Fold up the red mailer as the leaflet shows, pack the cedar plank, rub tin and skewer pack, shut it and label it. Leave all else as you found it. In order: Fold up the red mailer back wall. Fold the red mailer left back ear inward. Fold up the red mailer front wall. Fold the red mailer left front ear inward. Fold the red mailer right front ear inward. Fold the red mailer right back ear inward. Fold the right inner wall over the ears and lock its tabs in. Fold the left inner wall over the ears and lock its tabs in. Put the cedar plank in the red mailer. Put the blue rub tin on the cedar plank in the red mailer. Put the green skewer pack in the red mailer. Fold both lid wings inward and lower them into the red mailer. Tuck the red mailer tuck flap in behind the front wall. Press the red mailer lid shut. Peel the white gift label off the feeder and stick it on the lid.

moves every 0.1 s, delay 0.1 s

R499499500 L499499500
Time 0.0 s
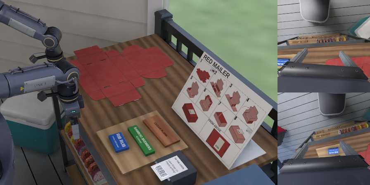C539 R444741502500600500469500595110e388662450 L416758585500600500469500595110e347663593

R499497500 L499497500
R499492499e500493500 L499492500e501493500
R499489499e500488500 L499489499e501488500
R499491500e501489500 L499490499e502489500
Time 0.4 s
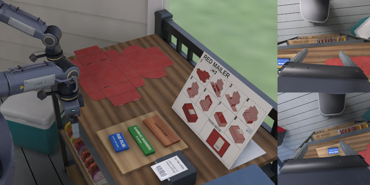C539 R444738502500600500469500595110e388659450 L416755585500600500469500595110e347660592

hold
R499499500
hold
hold
hold
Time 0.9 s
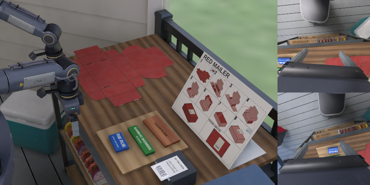C539 R444737502500600500469500595110e388658450 L416755585500600500469500595110e347659592

B502504501
B506513504
B510524507
B514533510
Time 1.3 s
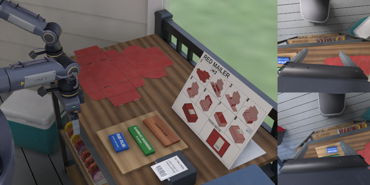C539 R444737508500600500468500595110e389658456 L415754591500600500468500595110e347659598

R498499502 B519542513
B522549515
B524555517
B525559518
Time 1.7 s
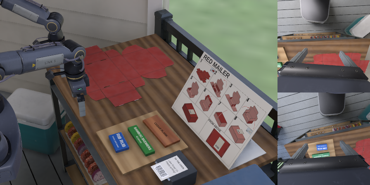C539 R446737535500600500464500593110e394658480 L414755617500600500463500593110e345659620

B527563519
B527562518
B527562519
B525558518
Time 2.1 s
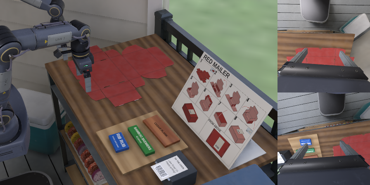C539 R447737571500600500458500591110e397658513 L410755651500600500458500591110e341659650

B523554517
B520547514
B518540512
B514532510
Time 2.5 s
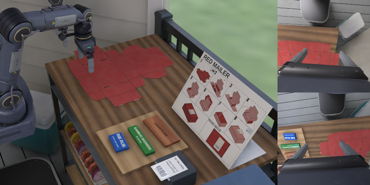C539 R446737599500600500454500589110e399658538 L405755677500600500454500589110e336659673

B510523507
B506513504
hold
hold
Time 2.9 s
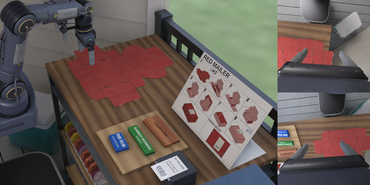C539 R445737607500600500453500588110e399658547 L404755685500600500453500588110e335659680

hold
hold
hold
R504511512500489500496 L520507501497500498482
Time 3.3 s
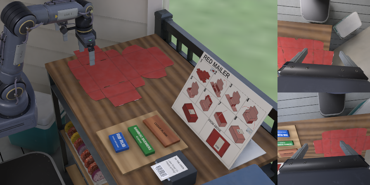C539 R445737607500600500453500588110e399658547 L404755685500600500453500588110e335659680

R509523523500478500492 L541513502493500496463
R513529528500474500500 L550517504492500495500
R512528529500473500491 L550517505492499495460
R509526527500474500500 L548515503492499495460
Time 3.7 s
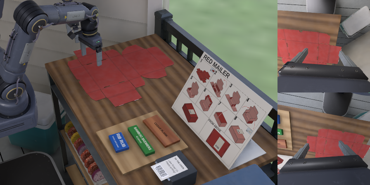C539 R450748618499600500426500567097e410662556 L423761686506599489453512587093e351665685

R510527527501473499496 L549515503492500494460
R511527528501474499500 L549516503492500494460
R511527528500474500496 L548516504492499494460
R511527528500474500500 L549515504492499494469
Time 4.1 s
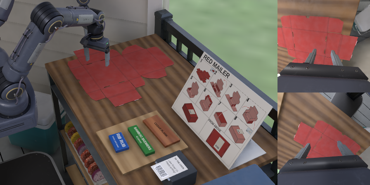C539 R455760630500600500405500533089e422669567 L445768688513597477454526585035e367677691

R510527527501474500496 L549515504492499495465
R510527527501474499500 L548515503492500495500
R511527527500474499495 L545514503493500495500
R511527528500474500500 L528508502496500496500
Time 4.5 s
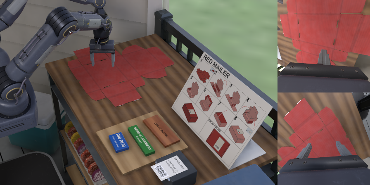C539 R460773642500600499400500494080e431680578 L466775689519592466456539581000e382694694

R510526527501474500496 L508502500
R510526527501474499500
R510525525500476499500
R506517517500484500500
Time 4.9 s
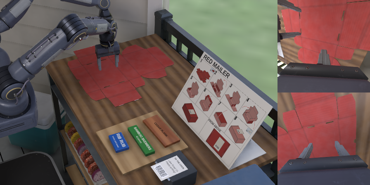C539 R465784654500600499410500457076e438692588 L468776689521591465456541580000e383696695

hold
L499499499
hold
hold
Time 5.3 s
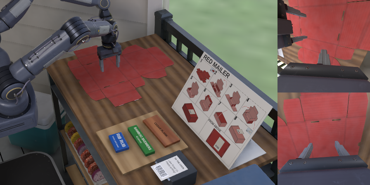C539 R466786655500600500412500453076e438694589 L468776689521591465456540580000e383696695

hold
L499499499
R499498499 L499498499
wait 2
L499499499
hold
R499509499
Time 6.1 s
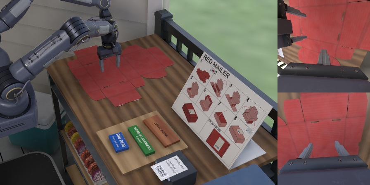C539 R466785655500600500412500453076e438694589 L468775689521591465456540580000e383696694

R498526500
R497532501
R498522501
R499510500
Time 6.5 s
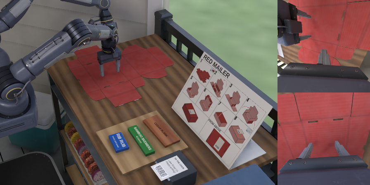C539 R465795656500600500412499453076e440699592 L468776689521591465456540580000e383696694

R499506499
R493506497500499500500
R482506494500498500500
R471506491500497500500e498492494
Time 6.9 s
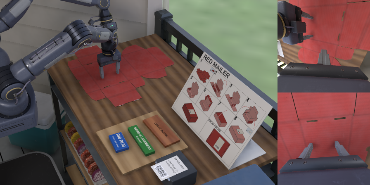C539 R464796656500600500412500452075e440698591 L468775689521591465456540580000e383696694

R466506489500496500500
R472506491
R484506494
R486499494
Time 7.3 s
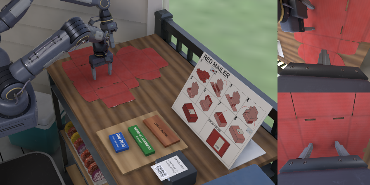C539 R454796653500600500414500449075e438694589 L468775689521591465456540580000e383696694

R478487487500500499500
R468480481501501498500 L504502493499500500500
R460485476502502497500 L515507481498500500500
R455494472502502497500 L523514473498500500500
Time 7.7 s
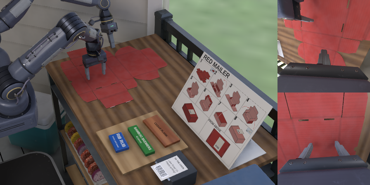C539 R444791647502600501414502450076e432683584 L470776688521591464456541580000e386699693

R455497472502502497500 L525518472498500499500
R465497478502501497500 L520524478
R482498489 L512531486
L505528494
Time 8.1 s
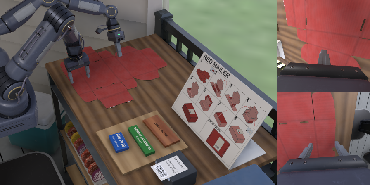C539 R428790637507600504413508451076e424674581 L479785677521590462457543579000e394709688

L501514498
hold
hold
L499499500
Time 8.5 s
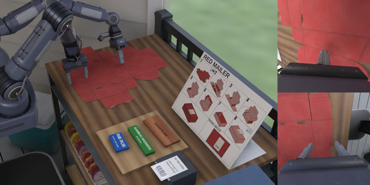C539 R427790637506600504413507451076e425675581 L480791676521590462457543579000e394711688

L499500500499500500500
hold
L499499499500500500500
R498504500500501500500 L498500498
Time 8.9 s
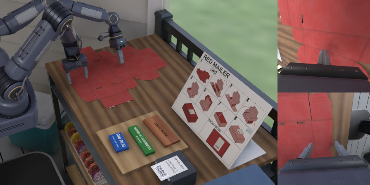C539 R427790637506600504413507451076e425675581 L480791676521590461457544579000e395711688

R496510500500502500500 L497504496500502500500
R497514500500502500500 L496509495
R499514501 L496515496500501500500
R500511500 L497518498
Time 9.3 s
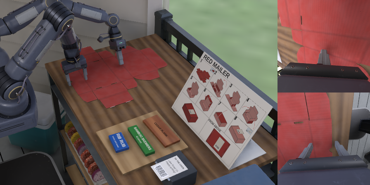C539 R427795637506600503412507453076e426677585 L479794675520590461458544579000e395713688

L497519499
R502503501 L497522499
R505503502
R508503504 L496521499
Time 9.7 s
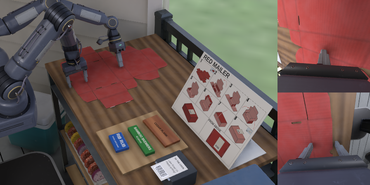C539 R427796638506600503412507453076e427678586 L479796675522589460459545579000e395714689

R511502506
R512500506
R509496504
R508492503
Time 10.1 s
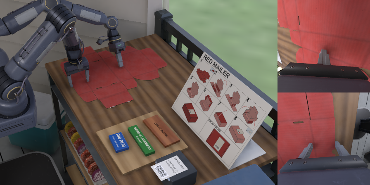C539 R428796639504600502412505453078e428679585 L479796675522589460459546579000e395714689

R508489504
R509487504
R510486505
R511486506
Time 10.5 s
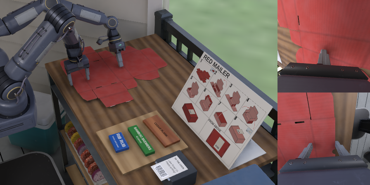C539 R429792639504600502412505453078e427677583 L479796675523589460459546579000e395714689

R513486507
R515486508
R516487509
R518489510
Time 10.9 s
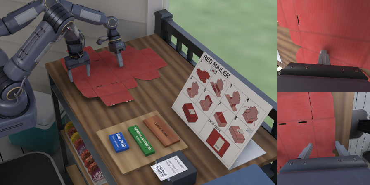C539 R430787639503600501412504453079e427676580 L479796675523589461459546579000e395714689

R519490511
R508492505
R493495497
R482502491
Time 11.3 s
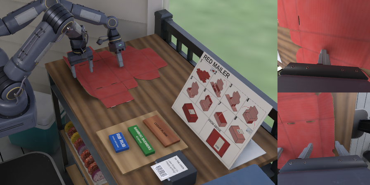C539 R433783641505600503412506453076e425674579 L479796675523589460459546579000e395713689

R478511488
R485522492
R495530498e508512516
R501526500
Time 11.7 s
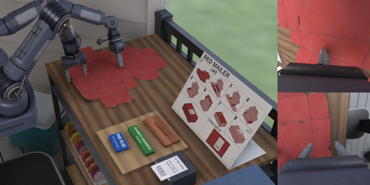C539 R426790637506600503412507453076e425675582 L479796675523589460459546579000e395713689

R502514500
hold
hold
hold
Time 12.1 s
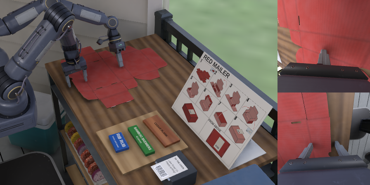C539 R426795637506600504412507453076e426677584 L479796675522589460459546579000e395713689

hold
hold
R501500501
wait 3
R502501501
R505501501500500499500
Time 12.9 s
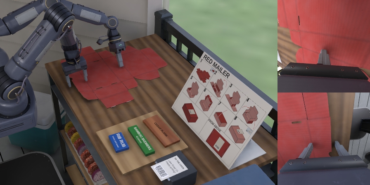C539 R427795637506600504412507453076e426677585 L479796675522589460459546579000e395713689

R509498503503500493500
R512494506507500486500
R513485508510499483500
R513478508510499483500
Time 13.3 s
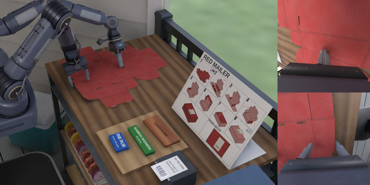C539 R430794639519598510414522454077e418672587 L479796675522589460459546579000e395714689

R515477509509500485500
R513480508506500488496
R514474507
R515467508501500499487
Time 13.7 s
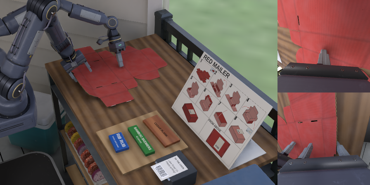C539 R435784642538591520420543457076e409666585 L479796675523589460459546579000e395714689

R515462507502500501500
R515461507504499500481
R518461509507499500500
R521464511508499502490
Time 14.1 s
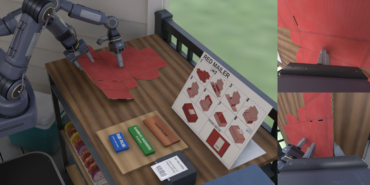C539 R441768645537590524421544458054e409662573 L479796675523589460459546579000e395713689

R524468512507498504500
R527471514507498505496
R529476516506498505500
R531479517505498505500
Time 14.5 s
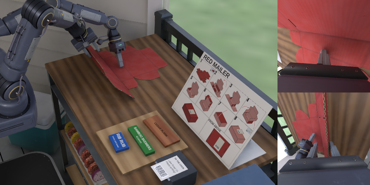C539 R451755650531588534419544461040e414664565 L479796675523589460459546579000e395713689

R534483518503499504500
R532488517502499502500
R520494511
R507498504501500500500
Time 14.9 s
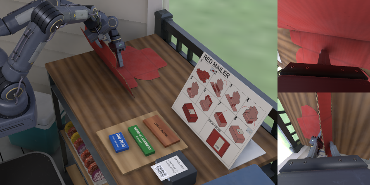C539 R464748657526588539418541461040e421669567 L479796675522589460459546579000e395713689

hold
hold
R487505493500500499500
R473511486499501498503
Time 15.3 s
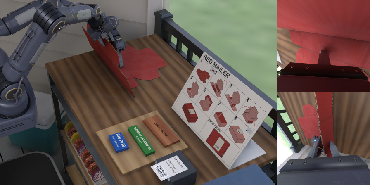C539 R465748657526588539417541461040e420668566 L479796675522589460459546579000e395714689

R467515482497501496500
R468516483495502495500
R463509480490503497500
R461500480486506500500
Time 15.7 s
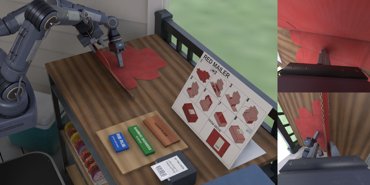C539 R450755649531589533419543461043e411662566 L479796675522589460459546579000e395714689

R472498485488514505500
R486500492493523510503
R499503499498528513500
R505505503501528513507
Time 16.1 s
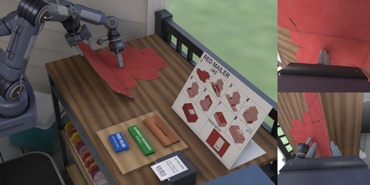C539 R440754644528595513408531477046e409662570 L479796675523589460459546579000e395713689

R508508505502529512500
R509510505502529510509
R508512504502529508500
R507514504502530507509
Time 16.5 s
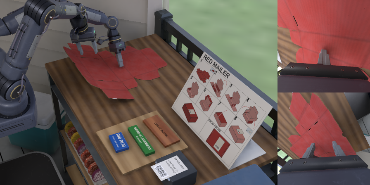C539 R444758646516598507403515519062e413665577 L479796675522589460459546579000e395713689

R506516503502530506500
R506518503501530506509 L495518499
R506519503501530505500 L493501501500500500500
R506519503501530505510 L490481505499500498500
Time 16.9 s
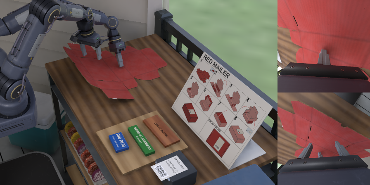C539 R447765648509600503420506560080e415669584 L479796675523589460459546579000e394712690

R504517503501529505500 L486464512498499496500
R502518502502528504500 L485455519498498493500
R499525500503518499500e505507510 L482467529498498492500
R496530498504506493500 L480480537498499491500
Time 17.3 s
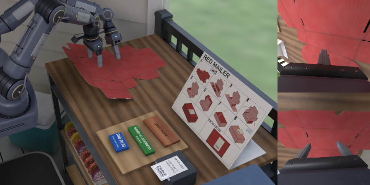C539 R449773649504600502451500587090e417672589 L474782681530586458461551577000e383700697

R493528496506501488500 L478489542498499491500
R491520496508500485500 L478493543498498491500
R491518495509500483500 L478495544498498491500
R492519496510500483500 L480497545498498491500
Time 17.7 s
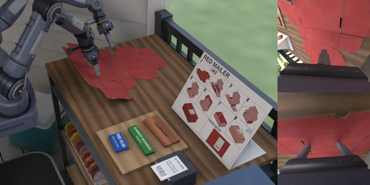C539 R446784648522597511453501588090e408669594 L465777700542580457466558574000e369698709

R493520497509499484500 L485501544497498490500
R494519497509499485500 L492505545497498488500
R496516497508500485500 L505513542497498487500
R499511499507500487500 L517520536497498486500
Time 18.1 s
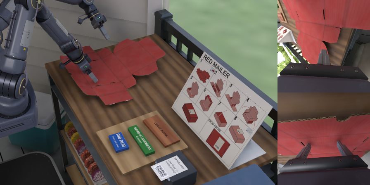C539 R443793646543587523453500588090e378676619 L461779719555570455474566571000e362708719

R502507500505500492500 L527525529497498487500
R502507499 L530525525497497488500
R501510499 L520516513498498492500
R501513499
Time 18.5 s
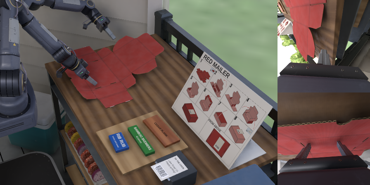C539 R443795646552581528453500588090e366685627 L471788732568557453485573567000e368729721

hold
hold
hold
hold
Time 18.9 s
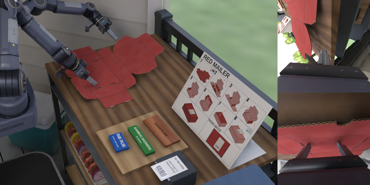C539 R443795646553580528453500588090e365686628 L472789732569555454486573566000e368730721

hold
L501499499
L502499499
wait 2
L500499499
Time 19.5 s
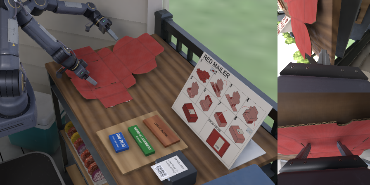C539 R443795646553580528453500588090e365686628 L472789732569556454485573566000e369730721

L501500498
L504504492
L509508485
L516506476
L520500471498500499500
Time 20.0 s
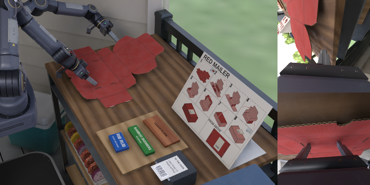C539 R443795646553580528453500588090e365686628 L476791726569556454485573566000e371730719

L519492471493502496500
L512486478489503493500
L508482480486504492500
L505482481485505493500
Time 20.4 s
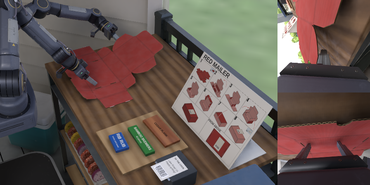C539 R443795646553580528453500588090e365686628 L481786716571543444494583555000e373734718

L502483482484506495500
L499485483484507497500
L496484480484508499500
L494483478485508501500
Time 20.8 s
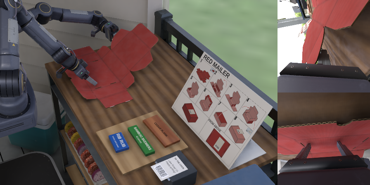C539 R443795646553580528453500588090e365686628 L481780709566524429503594534000e376742715

L489483481487509503500
L483484486488509505500
L478484487489509506500
L473485486490509505500
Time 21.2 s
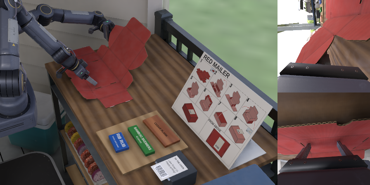C539 R443795646553580528453500588090e365686628 L474773702555514418500599516000e376741716

L470490483494506503500
L467493481e463478524
L465500480501501501500e461480522
L462508478
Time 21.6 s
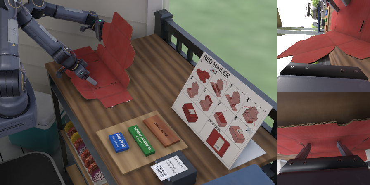C539 R443795646553580528453500588090e365686627 L460770695550511414497599511000e362733725

L463518478502501501500
L466527480503501502500
L478524487
L490513494
